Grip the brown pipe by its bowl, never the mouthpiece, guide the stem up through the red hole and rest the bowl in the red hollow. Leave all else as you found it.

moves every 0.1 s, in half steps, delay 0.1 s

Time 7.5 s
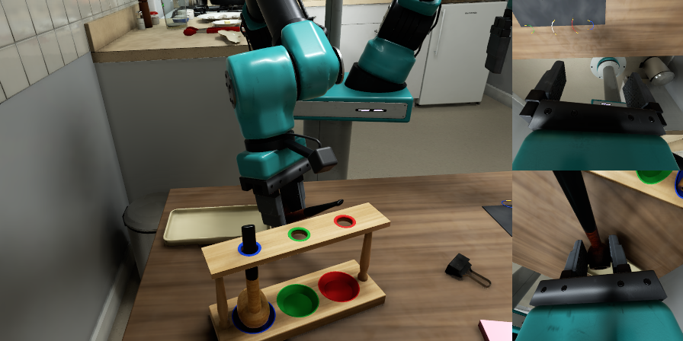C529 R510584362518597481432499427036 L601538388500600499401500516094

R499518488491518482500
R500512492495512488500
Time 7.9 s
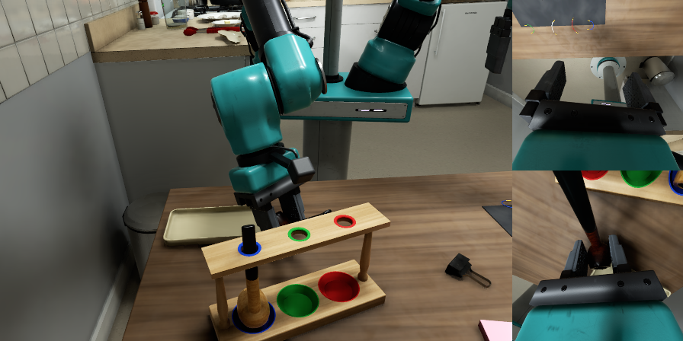C529 R510588359527593474424504435036 L601538388500600499401500516094

hold
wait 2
R504502492502498500500
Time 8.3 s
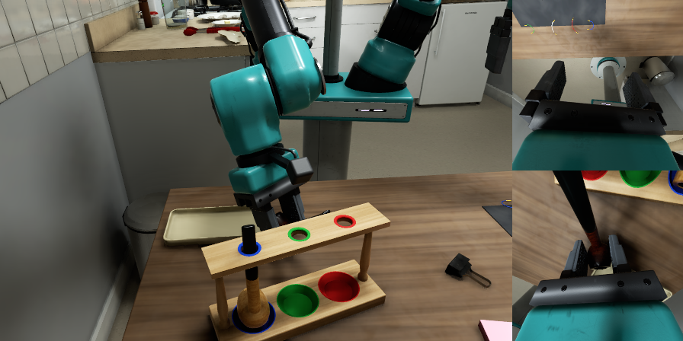C529 R510588359527592473424504435036 L601538388500600499401500516094

R509506483
R513508475502498498500
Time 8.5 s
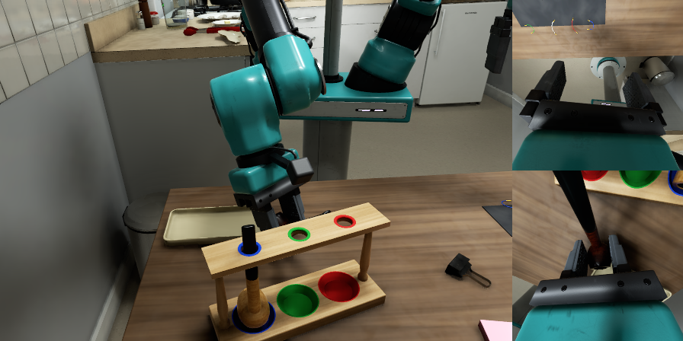C529 R510588359528593474424504435036 L601538388500600499401500516094

R512506471
R510502473498496496500
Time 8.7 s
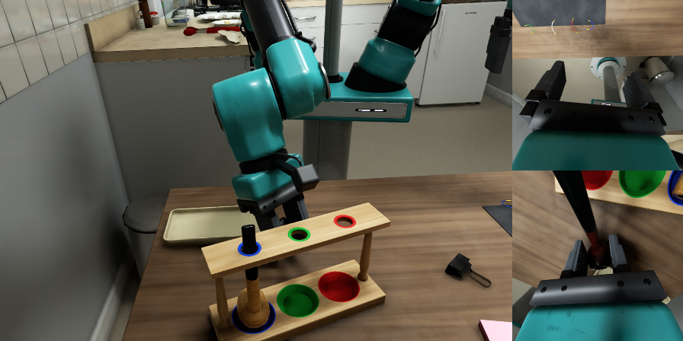C529 R512589356528593475425505434036 L601538388500600499401500516094

R511498477492494492500
R507498480487490491500
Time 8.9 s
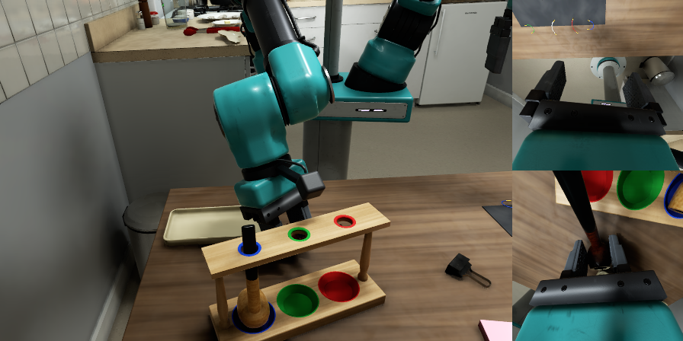C529 R513589353530592475426506434036 L601538388500600499401500516094

R505500480487488491500
R505500480485490491500
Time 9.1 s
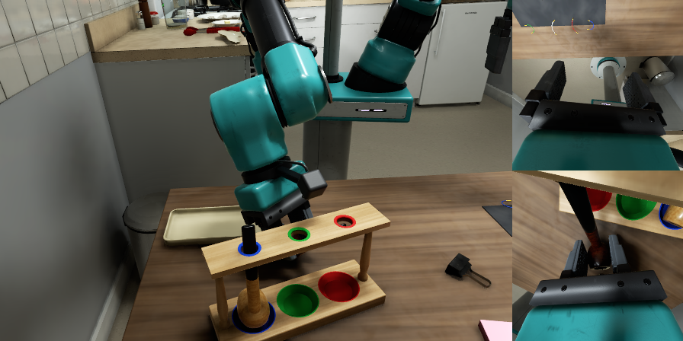C529 R514589351534590472428505431036 L601538388500600499401500516094

R507498482483492491500
R505498486488494493500
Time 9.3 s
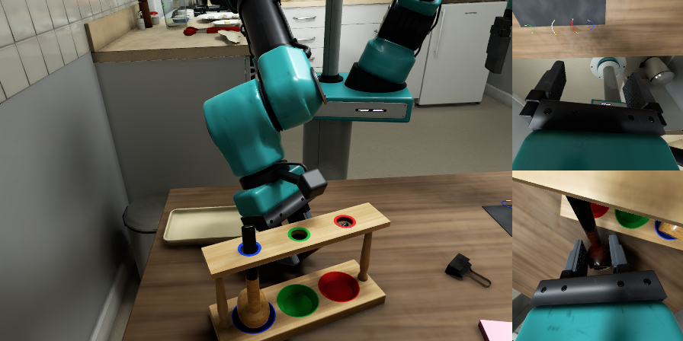C529 R515589349538587469431504428036 L601538388500600499401500516094

R504498492492496494500
R502498496
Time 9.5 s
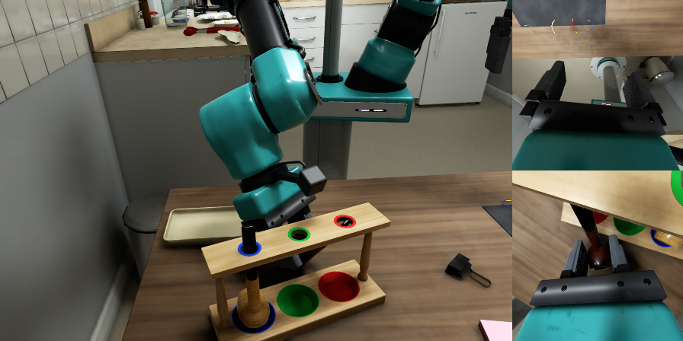C529 R515589347541584465433502426036 L601538388500600499401500516094

hold
hold
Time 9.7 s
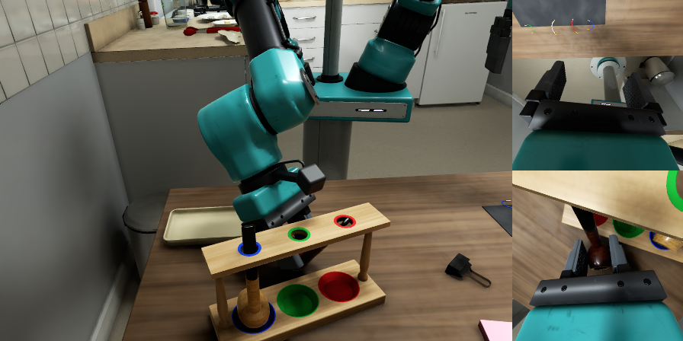C529 R516588346543583464434502425036 L601538388500600499401500516094

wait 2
R504498498498500500500
R506496494496498498500
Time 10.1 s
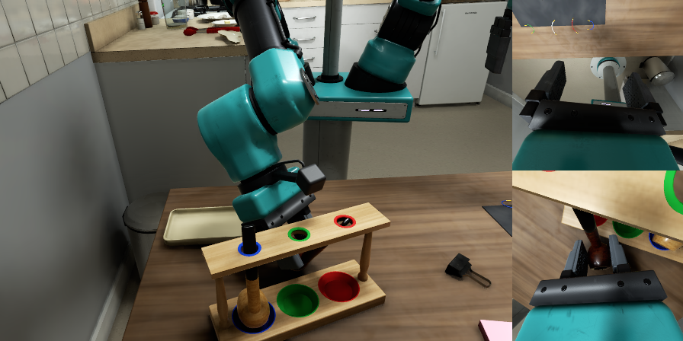C529 R516588346543583464434502425036 L601538388500600499401500516094

R509490489496496494500
R511486485493494490500
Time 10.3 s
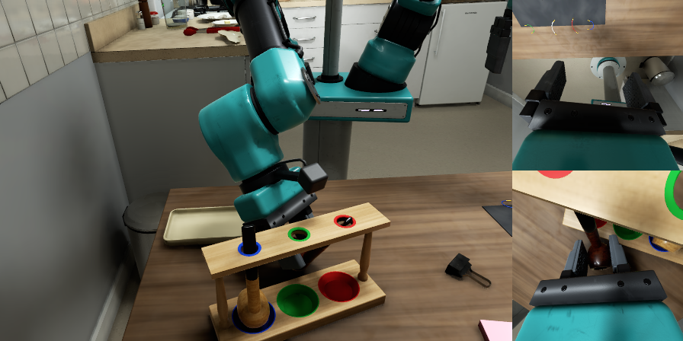C529 R516588346543582463434501425036 L601538388500600499401500516094

R517484483489496485500
R519488483485498481500
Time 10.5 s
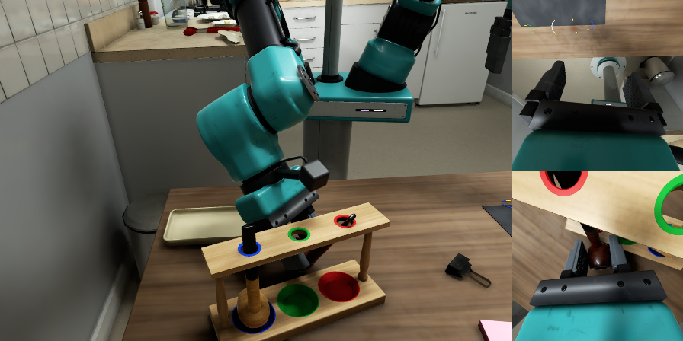C529 R518586344547580463436502423036 L601538388500600499401500516094

R519492483481500477500
R517496485479502475500
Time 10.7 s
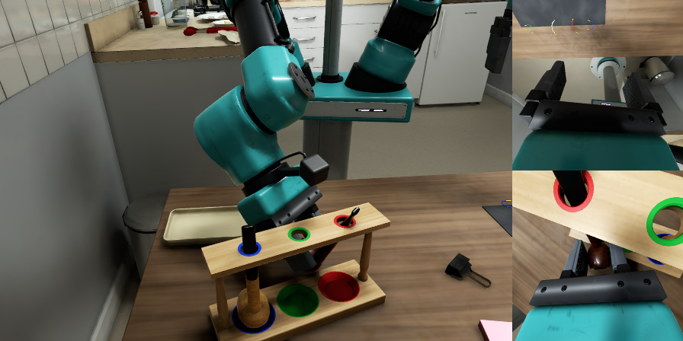C529 R520585342553574459437502423036 L601538388500600499401500516094

R515498487479504475500
R515498487477506477500
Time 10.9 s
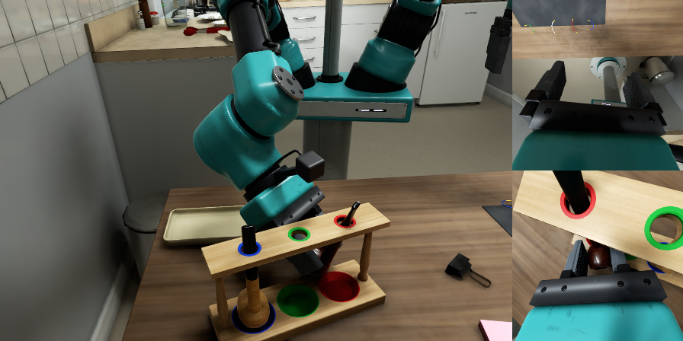C529 R522584341559566453436502423036 L601538388500600499401500516094

R513498485475508479500
R509500487477512481500
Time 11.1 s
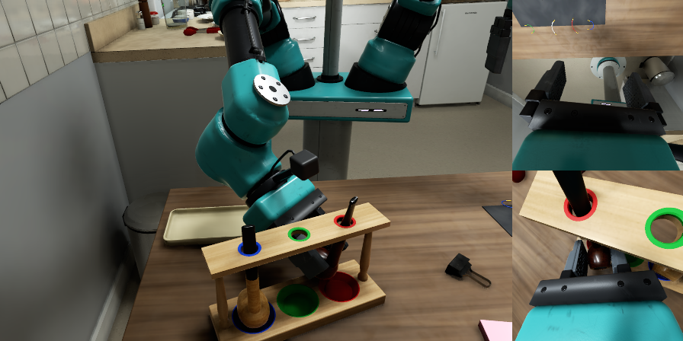C529 R524584339563556446435501424036 L601538388500600499401500516094

R507500490477516485500
R505500490479518489500
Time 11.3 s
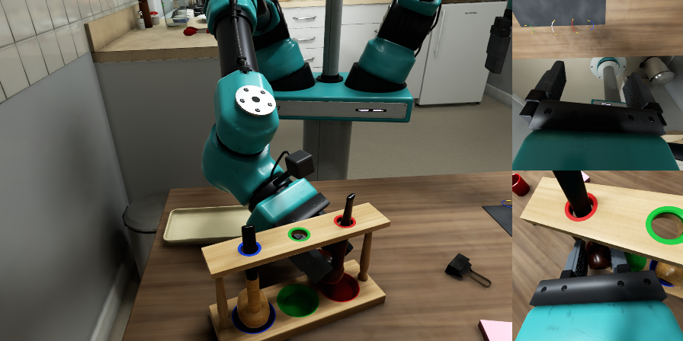C529 R525584338564546439431499427036 L601538388500600499401500516094

R502500492486514493500
R502502496492510494500
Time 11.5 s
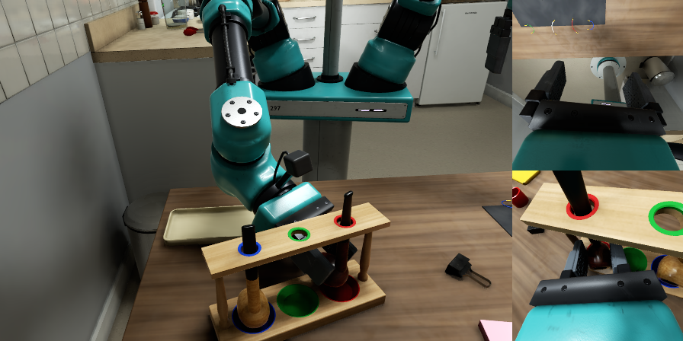C529 R526584336561538431426496432036 L601538388500600499401500516094

R502500498496506498500
R500500500498502500500
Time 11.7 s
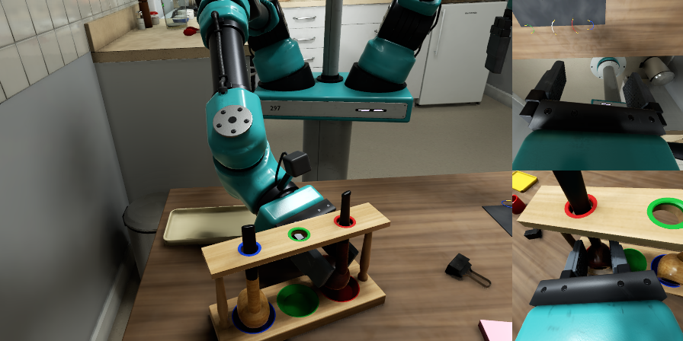C529 R526584336559535427424496436036 L601538388500600499401500516094

hold
hold
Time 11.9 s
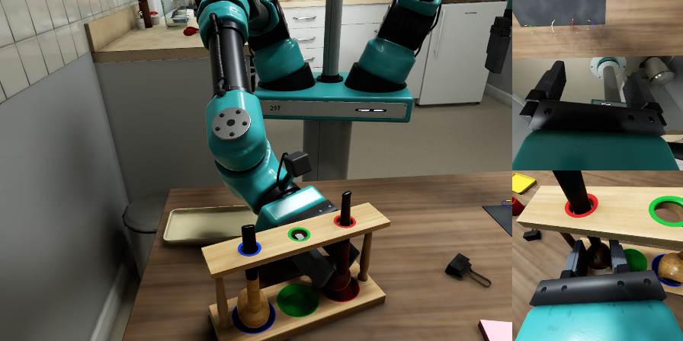C529 R526584336558534426423495436036 L601538388500600499401500516094

hold
R502500498498506498500
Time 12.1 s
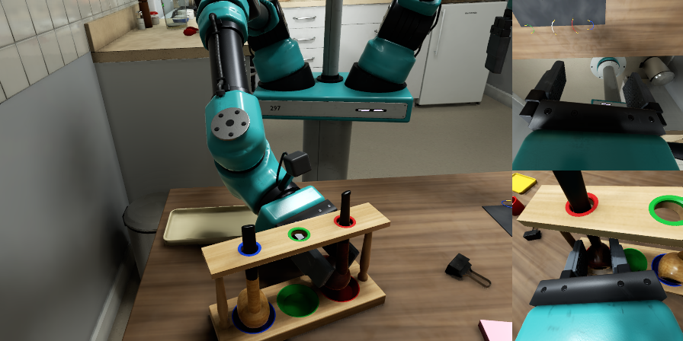C529 R526584336559534427423495436036 L601538388500600499401500516094

R502500496498512496500
R504502496496518492500
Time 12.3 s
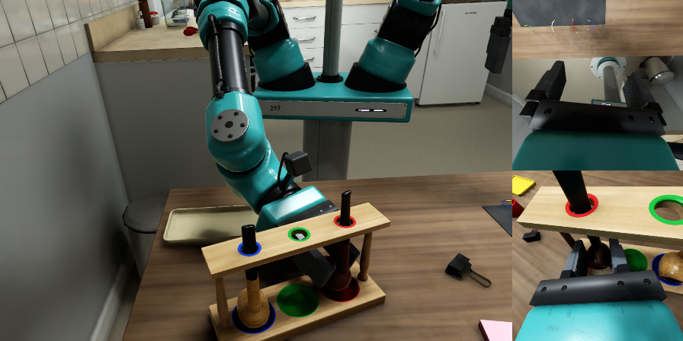C529 R526584335557533424421495439036 L601538388500600499401500516094

R504504496494520492500
R504508498494518492500
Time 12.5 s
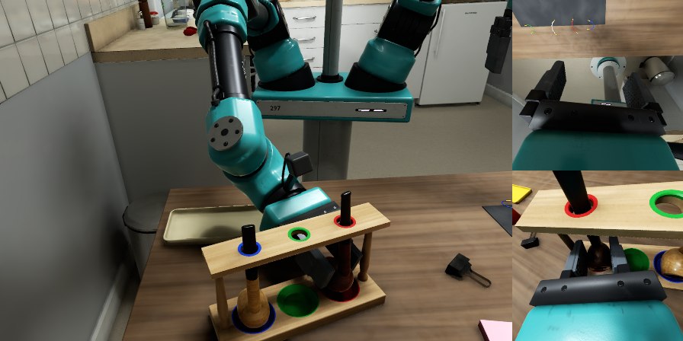C529 R527584335552530420417497445036 L601538388500600499401500516094

R502508498496516494500
R500508498498510496500
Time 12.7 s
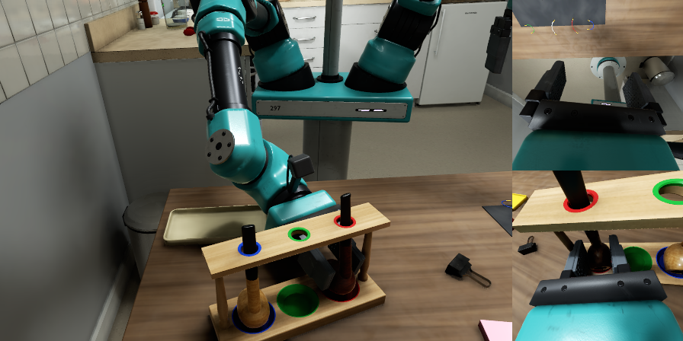C529 R527585335547527416413498451036 L601538388500600499401500516094

hold
R500502500
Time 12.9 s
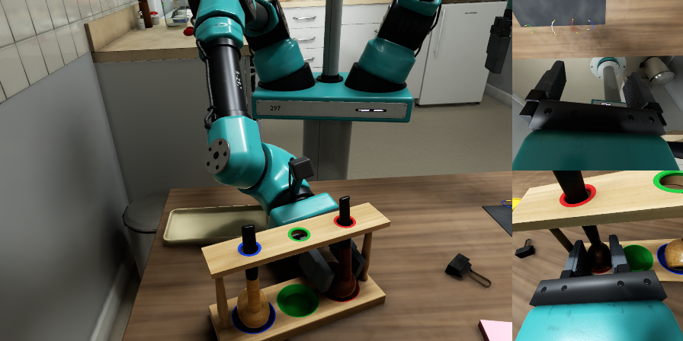C529 R527586334545526414412498453036 L601538388500600499401500516094

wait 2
R500502500500500500510
R500502500500500500504
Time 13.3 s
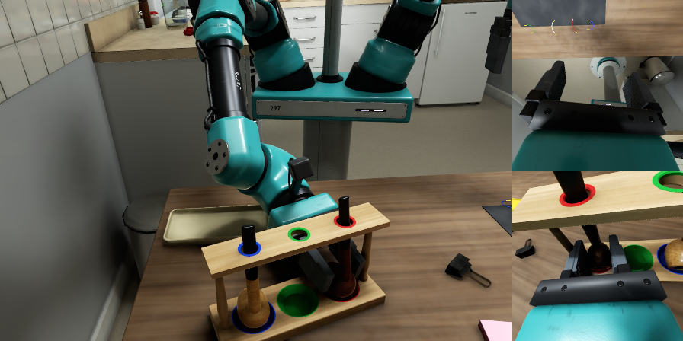C529 R527586334545526414412499453036 L601538388500600499401500516094

R498502502
R498498506
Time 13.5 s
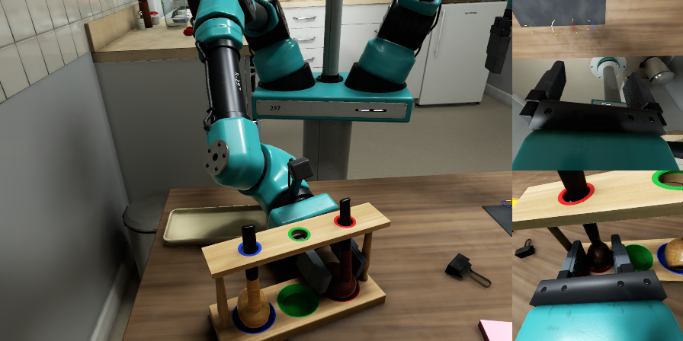C529 R527586334545526414412499453041 L601538388500600499401500516094

R493496512
R489494521
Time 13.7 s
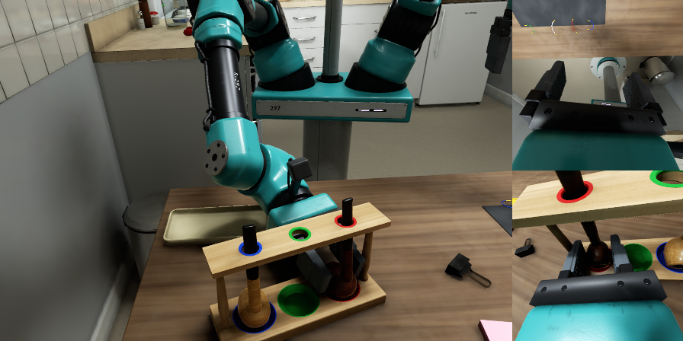C529 R527586335545526414412499453040 L601538388500600499401500516094

R486490529
R482486537
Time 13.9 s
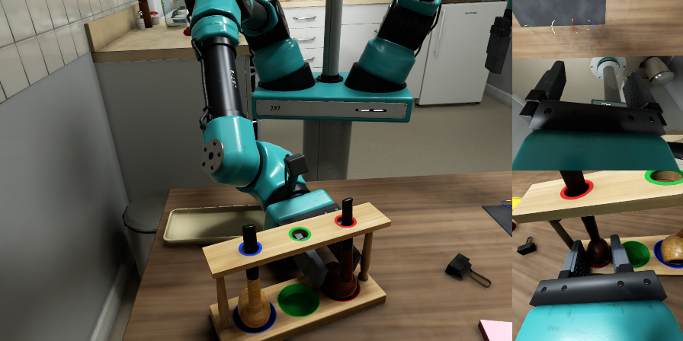C529 R525585337545526414412498453040 L601538388500600499401500516094

R477478549500500500530
R472470564
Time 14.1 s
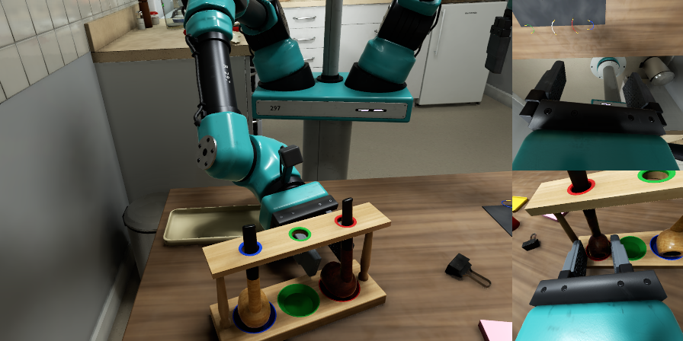C529 R523584341545526414411498453040 L601538388500600499401500516094

R472460568
R472456566
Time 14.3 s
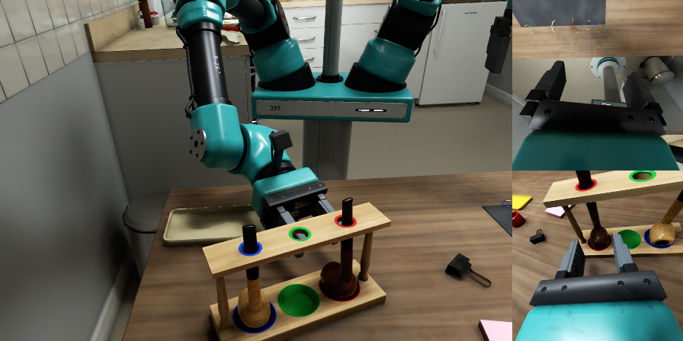C529 R520580348544526414411498454052 L601538388500600499401500516094

R479458555
R486470537
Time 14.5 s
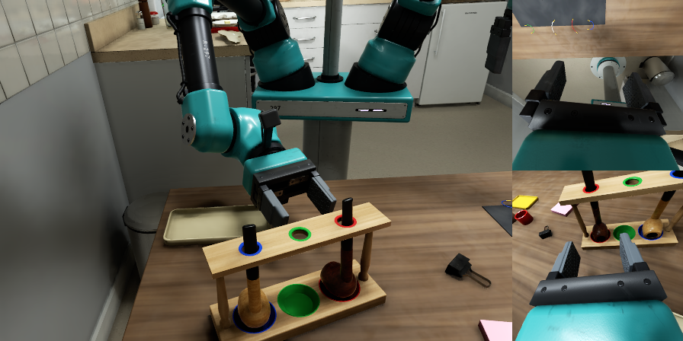C529 R517575355544526414411498454070 L601538388500600499401500516094

R493482520
R496492508
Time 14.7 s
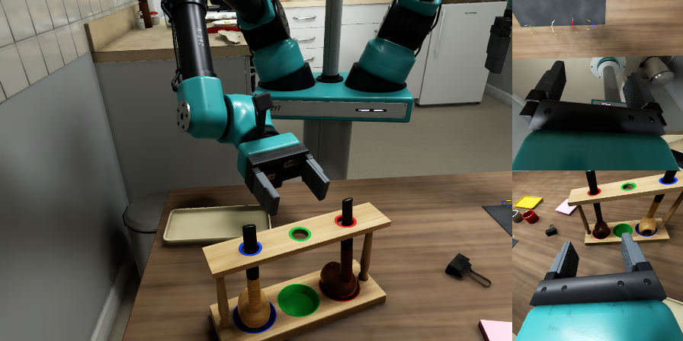C529 R515572359544526414411498454070 L601538388500600499401500516094

hold
R500500500
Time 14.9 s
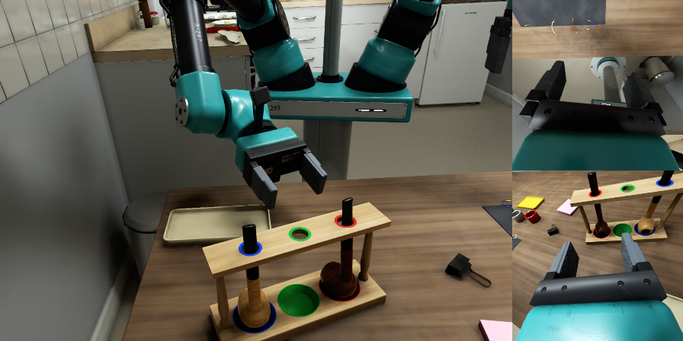C529 R515571360545526414411498454070 L601538388500600499401500516094

hold
hold
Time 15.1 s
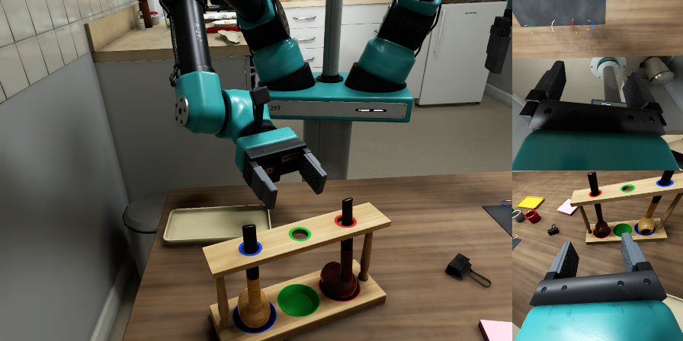C529 R515571360545526414411498453070 L601538388500600499401500516094

hold
hold
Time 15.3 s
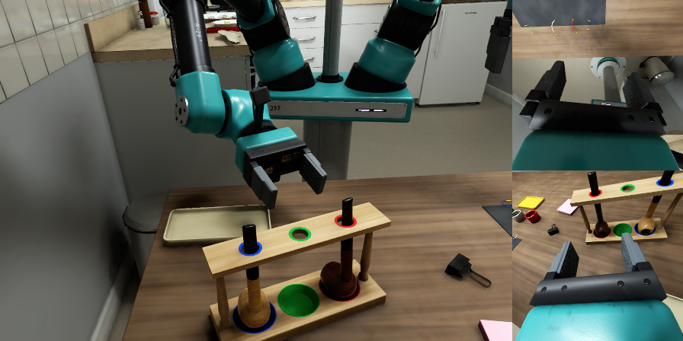C529 R515571360545526414412498453070 L601538388500600499401500516094

hold
hold
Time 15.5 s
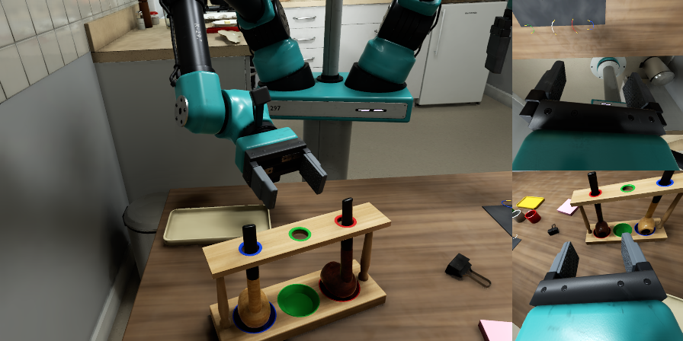C529 R515571360545526414412498453070 L601538388500600499401500516094

hold
hold
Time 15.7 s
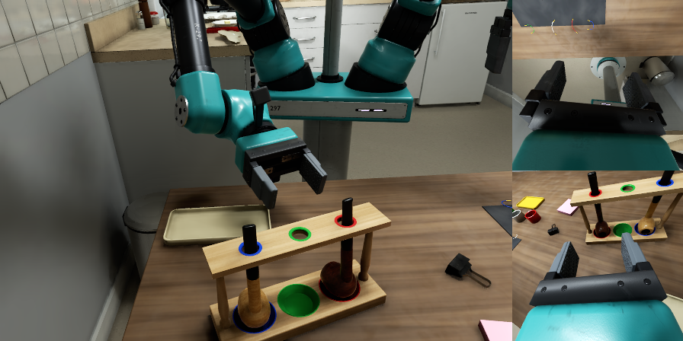C529 R515571360545526414412498453070 L601538388500600499401500516094

done
